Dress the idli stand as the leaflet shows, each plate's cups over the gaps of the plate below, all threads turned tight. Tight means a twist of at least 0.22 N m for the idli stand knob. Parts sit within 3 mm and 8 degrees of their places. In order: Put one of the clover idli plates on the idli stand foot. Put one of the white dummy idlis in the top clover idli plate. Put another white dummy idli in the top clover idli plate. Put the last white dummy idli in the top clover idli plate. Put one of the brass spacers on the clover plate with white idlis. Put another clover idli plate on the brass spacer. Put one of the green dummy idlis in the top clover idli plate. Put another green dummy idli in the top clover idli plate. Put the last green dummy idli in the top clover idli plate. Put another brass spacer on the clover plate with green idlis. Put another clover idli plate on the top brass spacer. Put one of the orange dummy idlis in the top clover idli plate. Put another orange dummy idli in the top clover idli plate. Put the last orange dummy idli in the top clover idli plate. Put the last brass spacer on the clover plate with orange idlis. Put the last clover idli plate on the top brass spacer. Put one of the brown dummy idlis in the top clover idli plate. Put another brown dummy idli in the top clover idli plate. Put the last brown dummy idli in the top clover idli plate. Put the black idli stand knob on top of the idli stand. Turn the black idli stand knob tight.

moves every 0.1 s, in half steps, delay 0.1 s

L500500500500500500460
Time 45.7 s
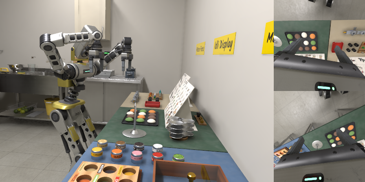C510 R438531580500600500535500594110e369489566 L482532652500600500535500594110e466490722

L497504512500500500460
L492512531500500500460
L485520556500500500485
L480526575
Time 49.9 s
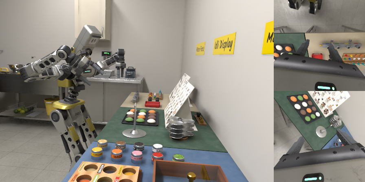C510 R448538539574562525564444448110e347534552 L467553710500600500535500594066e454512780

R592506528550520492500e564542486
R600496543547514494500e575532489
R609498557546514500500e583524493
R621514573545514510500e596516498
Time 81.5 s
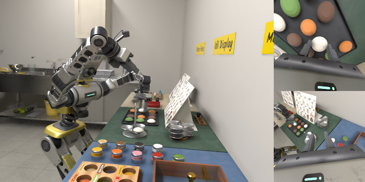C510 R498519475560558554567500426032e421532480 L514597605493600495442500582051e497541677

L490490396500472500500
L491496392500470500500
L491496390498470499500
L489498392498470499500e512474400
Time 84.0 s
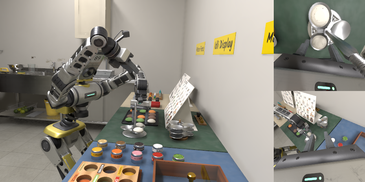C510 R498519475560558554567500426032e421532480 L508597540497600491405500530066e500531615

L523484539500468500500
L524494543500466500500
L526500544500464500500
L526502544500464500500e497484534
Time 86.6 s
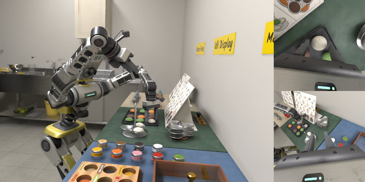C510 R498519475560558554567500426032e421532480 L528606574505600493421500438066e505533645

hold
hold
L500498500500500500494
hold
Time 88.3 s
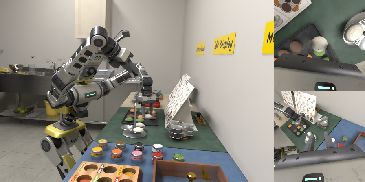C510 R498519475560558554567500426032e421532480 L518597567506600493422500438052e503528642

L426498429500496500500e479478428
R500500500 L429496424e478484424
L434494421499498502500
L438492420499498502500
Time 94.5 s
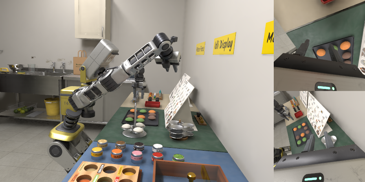C510 R545519515536558573590500456032e472532492 L508586658500600500578500438066e458542710

B501500505
B501500507
B502500508
B502500509
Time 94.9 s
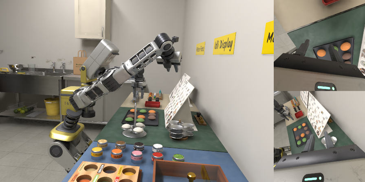C510 R547519517535558573590500457032e473532492 L507586659500600500579500439066e457542710

R502502501 B502500511
B502500512
B503500513
B503500514
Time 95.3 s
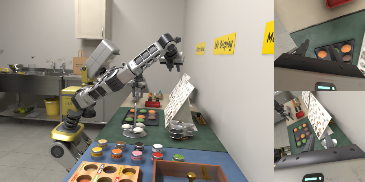C510 R551519523532558575592500461032e479532495 L505586663500600500582500442066e453542712

B503500515
B503500516
B503500516
B503500517
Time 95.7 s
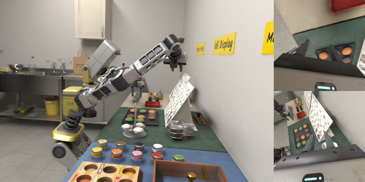C510 R555519528529558576594500465032e483532497 L503586666500600500584500446066e450542713

B503500517
B504500517
B504500517
B503500518
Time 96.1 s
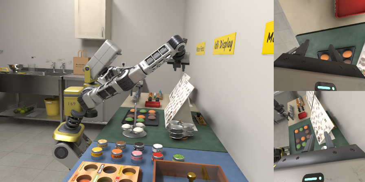C510 R559519536525558577595500469032e489532501 L501586671500600500587500450066e445542714

B503501518
L500500500 B503501517
B503500516
B503499516
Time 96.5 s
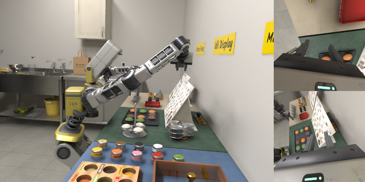C510 R564519544520558579597500475032e495532505 L498586676500600500589500455066e440542716

B503500515
B503500515
B503500514
B503500513
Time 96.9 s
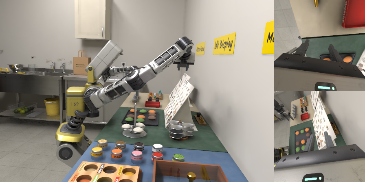C510 R567519551517558579598500479032e501532509 L495586679500600500591500459066e435542717

B502500511
B502500510
B502500509
B502500508
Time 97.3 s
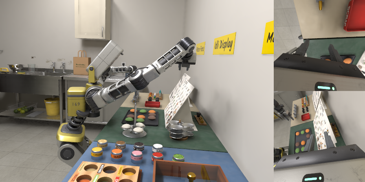C510 R569519555514558580598500483032e505532512 L493586682500600500593500462066e432542718

B501500506
B501500505
B501500503
B500500502
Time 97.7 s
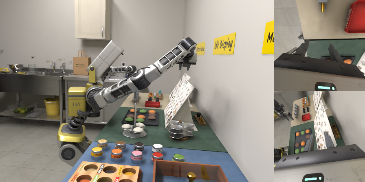C510 R570519558513558580599500484032e507532514 L492586683500600500593500464066e430542718

hold
hold
hold
hold
hold
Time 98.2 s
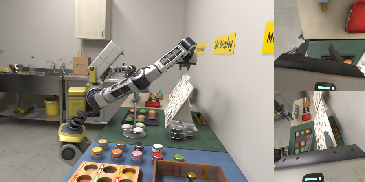C510 R570519559513558580599500484032e507532514 L492586683500600500593500464066e429542718

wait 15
R500502500
R500508500e500508500 L500498500e501504498
R500518500e499518502 Le501512496
R500528500e499526502 Le501518496
R500530500e499532502 Le502520494
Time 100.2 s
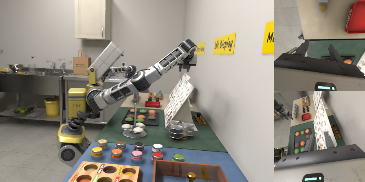C510 R570522559513558580599500484032e507534514 L492586683500600500593500464066e429543718

R500532500e500532500 Le502520494
R500532500e500530500 L500500500e502518494
R500524500e500526500 Le501516496
R500516500e499518502 Le501510496
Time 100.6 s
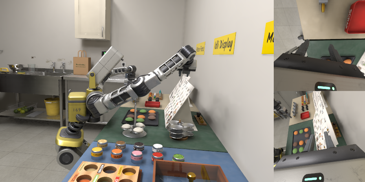C510 R570529559513558580599500484032e507541514 L492586683500600500593500464066e430547716

hold
L500502500
hold
hold
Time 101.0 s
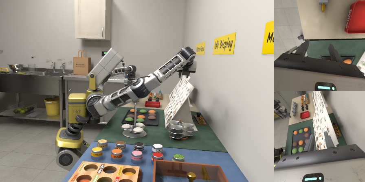C510 R570530559513558580599500484032e507543514 L492586683500600500593500464066e430548716

hold
hold
R498500499 L500500500
R498498499498502501500
R497494497495504503500
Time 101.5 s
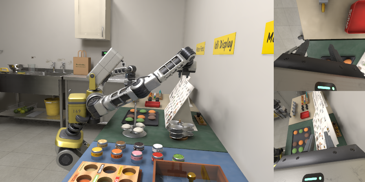C510 R570530559513559580599500484032e507543514 L492586683500600500593500464066e430548716

R495492495493506502500e487482501
R492488492491510502500e485476496
R491484487491512504500e482472499
R492482483489514503500e479468503
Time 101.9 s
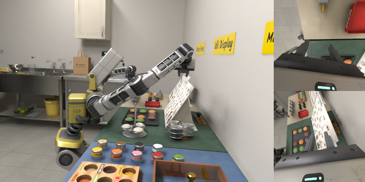C510 R569528557516563576598501478032e505540514 L492586683500600500593500464066e430549716

R492480477489516503500e477468502
R489476470491520504500e473466499
R488474466491522504500e471468499
R487472462491522502500e471470501
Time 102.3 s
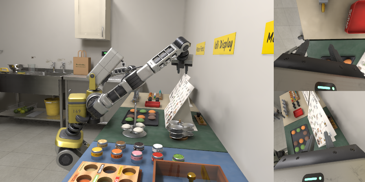C510 R567523550525570567593502463032e498531514 L492586683500600500593500464066e430548716

R485472461493520502500e471472499
R485472461496520501500e474476497
R489474464496518499500e476480498
R489480470496516499500e480482497
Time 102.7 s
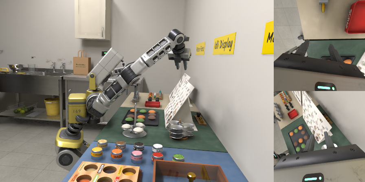C510 R564517543533573560587501451032e493527514 L492586683500600500593500464066e430548716

R492484477498512499500e484488498
R494490484500508500500e492492500
Re496496501
hold
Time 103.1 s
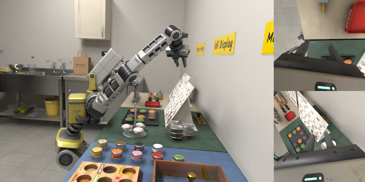C510 R562514538538573557583500444032e490524514 L492586683500600500593500464066e430549716

hold
R500500500
hold
R500504500 L500498500
R500512500e501510498 Le501506498
R501520498e503522503 Le501512496
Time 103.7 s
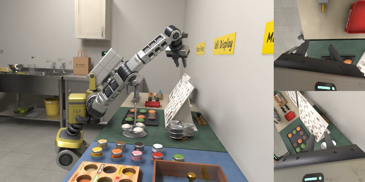C510 R562515539538573557583500444032e489525513 L492586683500600500593500464066e430549716

R500526500e503526505 Le502516494
R499522502e501522502 L500500500e501514496
R499514502e502516501 L500502500e501510498
R500506500
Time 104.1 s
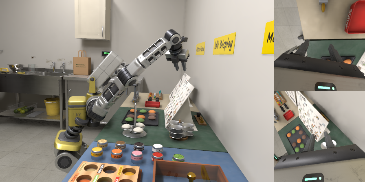C510 R562520539538573557583500444032e490529514 L492586683500600500593500464066e430552715

L500500500
hold
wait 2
B501500505
B502500516
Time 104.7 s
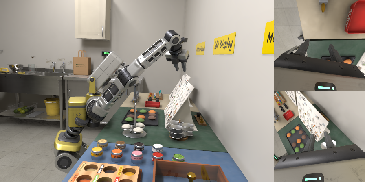C510 R562520539538573557583500444032e490530514 L492586683500600500593500464066e430552715

B505500531
R501500504 L498500501 B507500545
B509501556
B509501565
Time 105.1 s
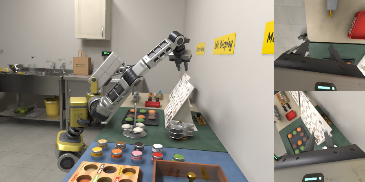C510 R568520551533573560588500452032e498530520 L485586689500600500596500472066e421552716

R499500502 L499500502 B510501570
B511500572
B511500570
B510501566
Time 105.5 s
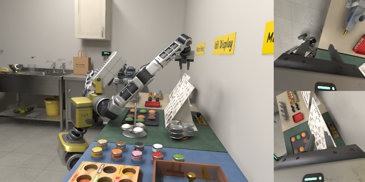C510 R577520584520573565596500471032e515530539 L468586702500600500600500493066e400552714

R500500500 B508501559
B507500548
R501500498 L501500498 B505500535
R501500496 L502500499 B503500521
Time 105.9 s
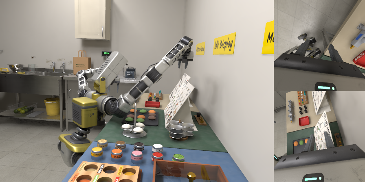C510 R580520614508573568599500489032e527530558 L450586709500600500599500511066e381552709

hold
R501498496 L502500499
hold
hold
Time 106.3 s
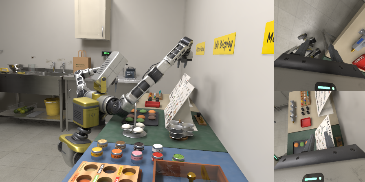C510 R580520619505573568600500492032e529530562 L447586710500600500599500515066e378552708

hold
hold
R518508488504504499500
R533518476509510498500
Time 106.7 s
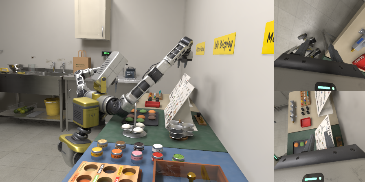C510 R581520618506572569600500491032e529530560 L447587710500600500599500515066e378552708

R547526463513512499500e522532438
R550528457515510500500e527540443
R551534455513506499500
R545536456513500497500
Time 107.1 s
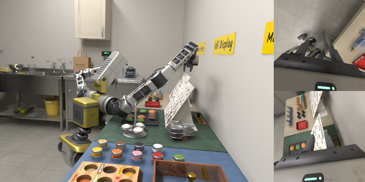C510 R590526611511566574599501484032e533536550 L447586710500600500599500515066e378552708

R542536457513498497500
R543538455513498497500
R543536455513500497500
R543536455513500499500
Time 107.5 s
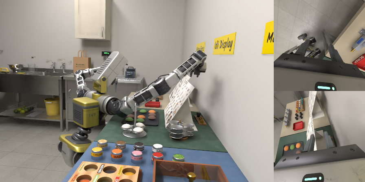C510 R600534601512558580599500485032e537544542 L447587710500600500599500515066e378552708

R543536455513498499500
R540538457511498497500
R533540459509496498500
R522540464508494500500
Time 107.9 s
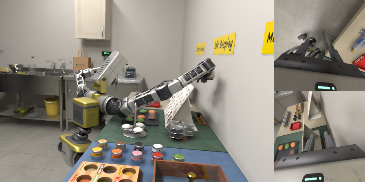C510 R609542591512551585599500487032e540551539 L447586710500600500599500515066e378552708

R508542471504492499500
R496542476502492499500
R490538481500492500500
R489532485500492500500
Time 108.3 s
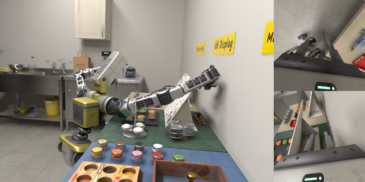C510 R610552585506548588600500493032e542558534 L447586710500600500599500515066e378552708

R494518492
R499506498500498500500
hold
hold
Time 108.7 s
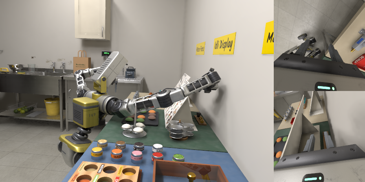C510 R609555584504548588600500496032e542559532 L447586710500600500599500515066e378552708

R504518507498502501500
R509538515498506501500
R512552518500508500500
R511558520500508500500
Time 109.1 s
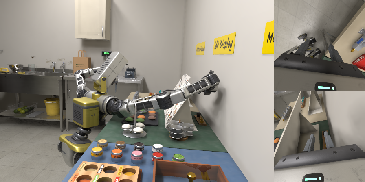C510 R611562586507548587600500492032e541563529 L447586710500600500599500515066e378552708

R513562522500508500500e494524476
R513562522500508500500
R513560522500508500500
R513562522498508499500
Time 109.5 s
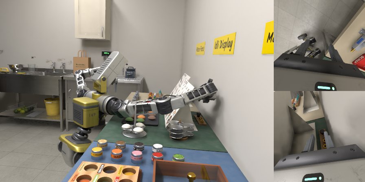C510 R613575591512549587599500486032e540569524 L447586710500600500599500515066e378552708

R513562522498508499500
R511558521500510500500
R510548517500508500500
R507536512
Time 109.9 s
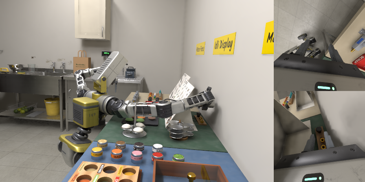C510 R616588596518549585598500480032e540573523 L447586710500600500599500515066e378552708

R502520507500502500500
hold
hold
hold
